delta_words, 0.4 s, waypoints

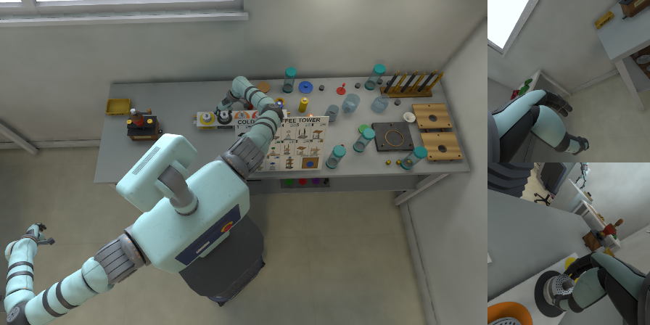R -109 1348 848, 0 100 0, -95 0 -31, 34, tips 13 17 104, 18 63 105, 3 64 104. L -819 1277 234, 0 100 0, 56 0 -83, 51, tips 13 -8 105, 18 -71 106, 4 -71 105. Base. Camera 1419, -1 92 40, 100 1 0

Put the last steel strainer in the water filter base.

R down 10 tipaway 0 close 15t500510498i500493499m500496499 L right 0 open 1t500500500i500499500m500500500 B500500500
